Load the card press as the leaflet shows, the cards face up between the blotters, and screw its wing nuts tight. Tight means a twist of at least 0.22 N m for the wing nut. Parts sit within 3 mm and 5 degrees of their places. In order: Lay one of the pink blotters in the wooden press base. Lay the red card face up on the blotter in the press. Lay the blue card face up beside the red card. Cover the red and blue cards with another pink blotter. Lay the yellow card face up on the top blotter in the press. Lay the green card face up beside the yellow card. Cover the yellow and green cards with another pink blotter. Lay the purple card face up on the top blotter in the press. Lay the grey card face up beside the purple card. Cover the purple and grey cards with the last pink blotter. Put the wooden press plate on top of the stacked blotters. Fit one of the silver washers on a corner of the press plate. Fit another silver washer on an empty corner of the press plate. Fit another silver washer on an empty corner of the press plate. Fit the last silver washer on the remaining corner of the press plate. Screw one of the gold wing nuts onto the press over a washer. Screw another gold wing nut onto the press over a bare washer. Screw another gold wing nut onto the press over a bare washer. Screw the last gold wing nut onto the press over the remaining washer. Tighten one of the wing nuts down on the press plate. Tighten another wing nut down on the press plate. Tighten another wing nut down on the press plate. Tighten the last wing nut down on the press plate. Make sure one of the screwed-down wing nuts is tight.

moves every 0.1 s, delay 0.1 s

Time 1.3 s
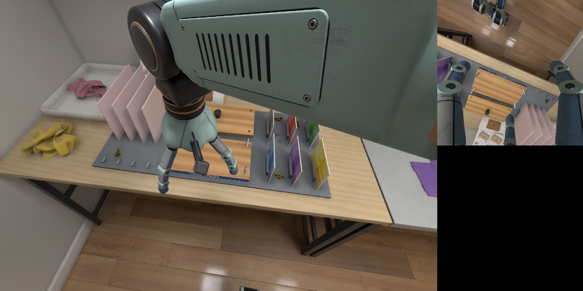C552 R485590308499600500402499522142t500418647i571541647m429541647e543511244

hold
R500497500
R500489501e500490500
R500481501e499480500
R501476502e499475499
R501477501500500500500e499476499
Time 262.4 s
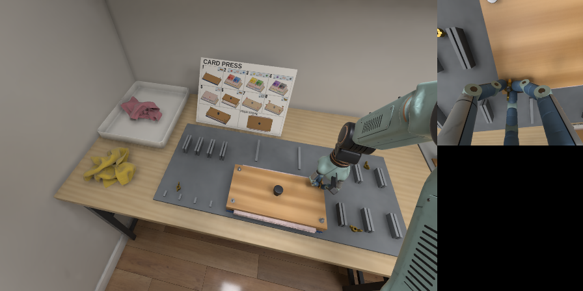C552 R589666336500600500454500589010t500484646i510506646m492510647e571535284

R500500498500555500500m513485490
R500500497500554500500
R500500497500555500500
R499500497499556500500
R499500497499555500500
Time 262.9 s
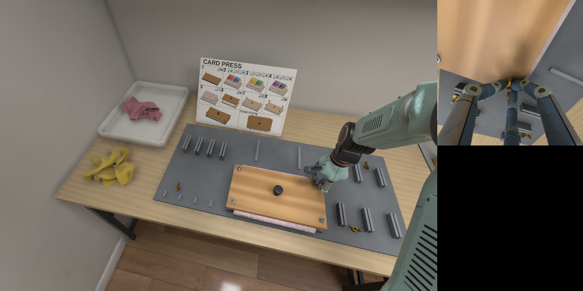C552 R589666336500600500552500585010t500485646i510506646m492510647e571535284

R498500497500554500500t500510496m512484490
R498500497500555500500
R498500497500555500500
R497500498500555500500
R497500498500555500500
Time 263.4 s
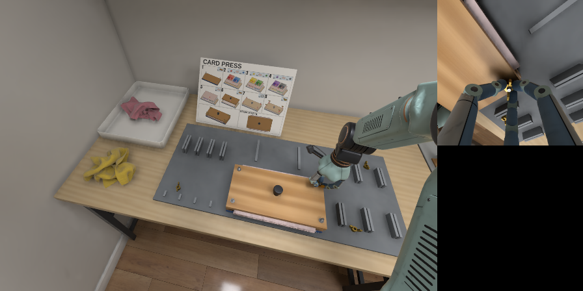C552 R589666336500600500600500500010t500485646i510507646m492510647e571535284

R497500499500555500500m512483490
R497500499500554500500
R497500499500555500500
R497500500500554500500
R497500501500555500500
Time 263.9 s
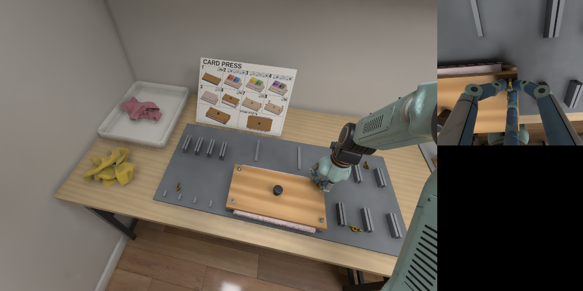C552 R589666335500600500553500415010t500484646i510506646m493509647e571535285

R497500501500555500500t500510495m510482490
R498500501500550500500
R498500502500532500500
hold
hold
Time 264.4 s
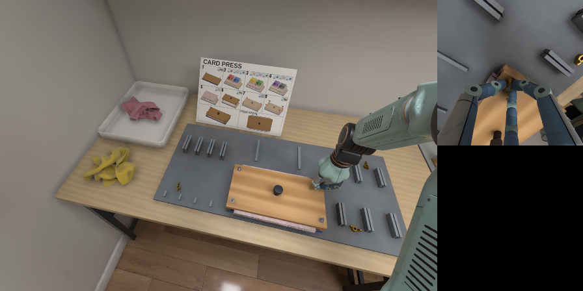C552 R589666335500600500486500401010t500484647i510506646m493508647e571535285

hold
R500500500500500500500
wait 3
R500500500
Ri489493494m510484491
hold
hold
Rt500509496i493495496m508491494
R499500502t500503499i498499499m502497499
R498500503t500499500i501501500m499501500
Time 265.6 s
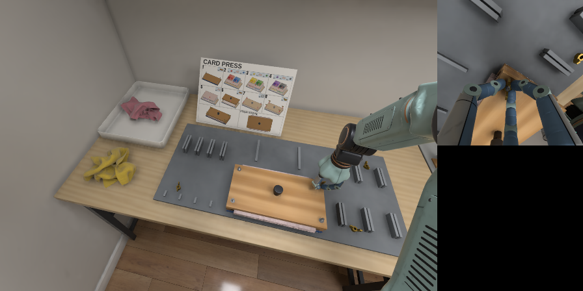C552 R589666335500600500486500401010t500482647i510505646m492507647e572535284

Rt500496500i502501500m497501500
R499500502t500494500i505502499m493501499
Rt500489500i512507499m483505499
Rt500495500i513508499m481505499
Ri508505501m483504499
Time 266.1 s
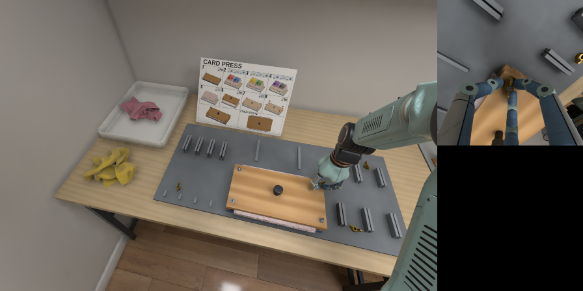C552 R589666335500600500486500401029t500474647i518510646m484513646e571535285

Ri502502501m492501500
Rm501499501
Rm505498501
hold
hold
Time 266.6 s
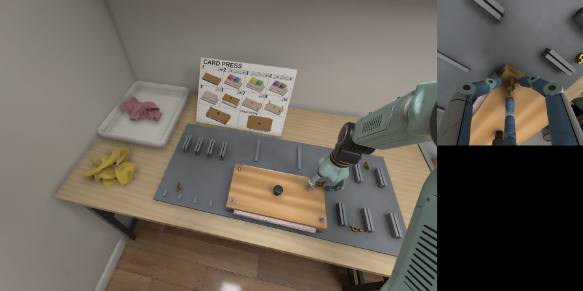C552 R588666336500600500486500401039t500474647i523513647m474514647e571535285

R500499500
R500497500
R501491500
R503485501500497500500
R508481504500488500500
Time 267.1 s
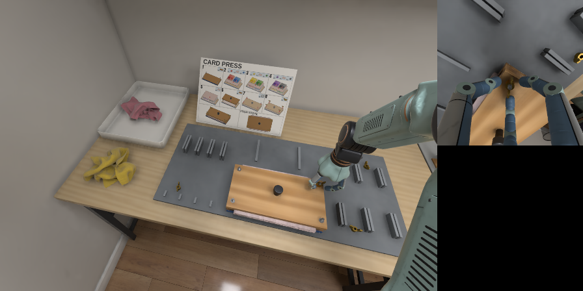C552 R589663335500600500486500401036t500474647i523513647m477513647e571533283

R516483507500477500500
R525490512500464500500
R533498515500454500500
R536505516500450500500
R537509516500448500500
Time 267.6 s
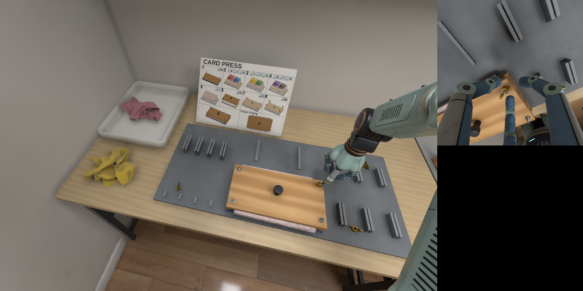C552 R599657340500600500536500407036t500474647i523513647m477513647e575534283

R536511516500448500500
R537511517500447500500
R537511517500447500500
R537511516501448500500
R536511516501447500500
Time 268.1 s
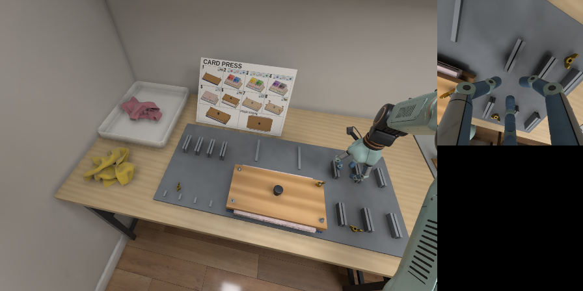C552 R621663350500600499599500489036t500474647i523513647m477513647e588550291

R537511516500447500500
R537511517500448500500
R537512517501450500500
R537513516501457500500
R535513515500467500500
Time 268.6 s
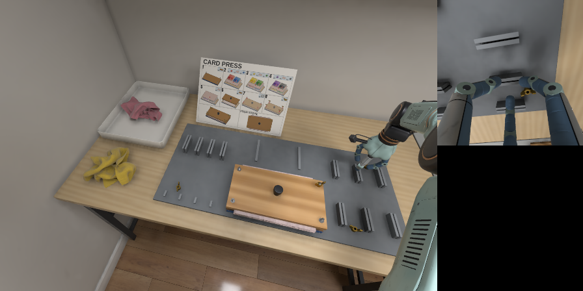C552 R639669359499600500572501569036t500474647i523513647m477513647e597566295

R527511512500481499500
R518507509501491499500
R509503505
hold
hold
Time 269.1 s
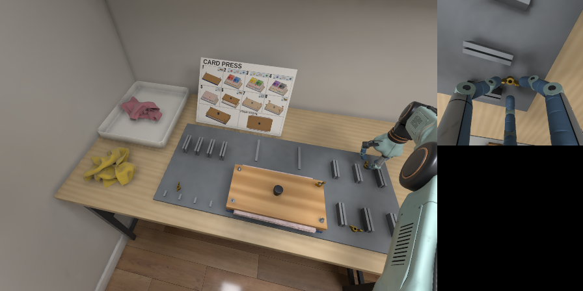C552 R652673365500600500544500590036t500474647i523513647m477513647e604585297

R500500500
R500504500
R501508500500501500500
R501511500
R500512501500501500500
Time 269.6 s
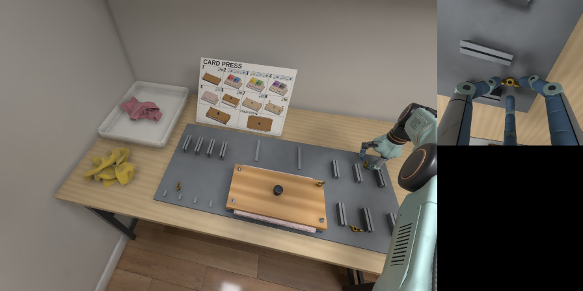C552 R652675365500600500545500589036t500474647i523513647m477513647e604586297

R500511501
R500508500
hold
hold
R500501500
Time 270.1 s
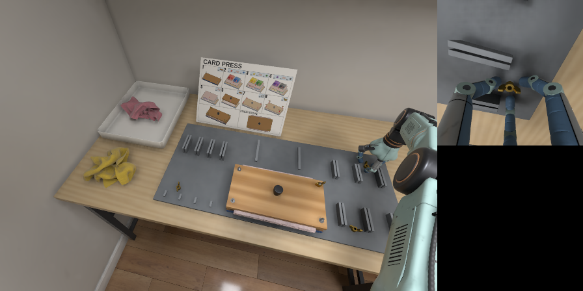C552 R652680365500600500546500589036t500474647i523513647m477513647e604590298

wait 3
Rt500506500i496497500m505497500
hold
Rt500506500i496497500
Rt500506500i495497500m505497500
Rt500506500m505497500
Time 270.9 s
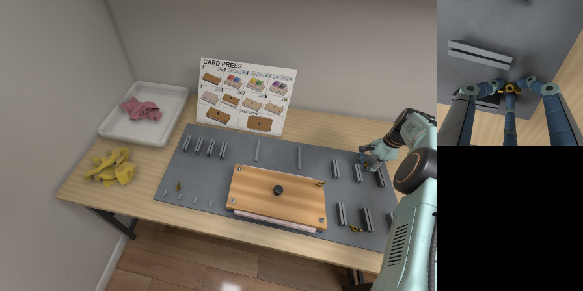C552 R652680365500600500546500589026t500480647i519511647m482511647e604590298

Rt500506500i495498500m505497500
Rt500506500i495497500m505497500
Rt500502500i495497500m501499500
Rt500500499i495497499
Rt500503499i498499499m503498499
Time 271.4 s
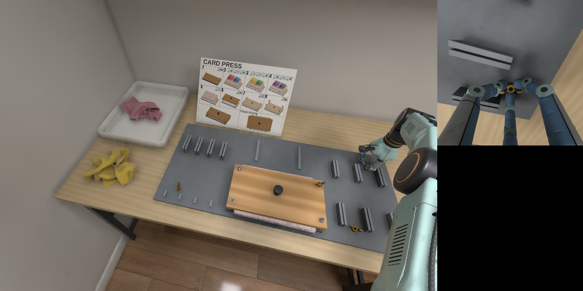C552 R652680365500600500546500589014t500487648i514507647m486509647e604590298

Rt500507497i494497497m508496496
Rt500510496i492496495m511494494
Ri491495495
Rt500507497m510494495
hold
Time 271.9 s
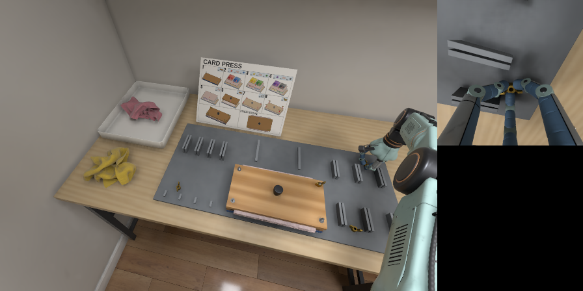C552 R652680365500600500546500589012t500489647i513507646m487508646e604590298

hold
R500497500
R499492500500499500500
R494485498500495500500
R487479494500489500500
R473477488500478500500
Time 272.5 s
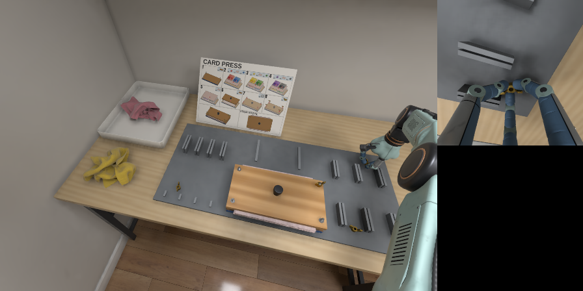C552 R649674363500600500539500592012t500488647i513507646m487508646e603581297

R460478483500467500500
R452480479500460500500
R447482477499456500500
R444483476499454501500
R443483477499453501500
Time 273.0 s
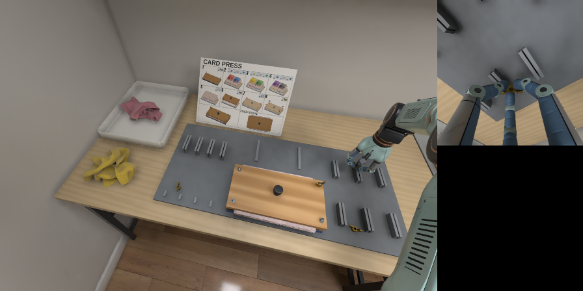C552 R626665353501600501474500596012t500488647i513507646m487508646e591555292

R445484478499453501500i490496496m510495496
R445485478499453501500
R444487479499453501500
R442489480499450500500
R442492481499449500500
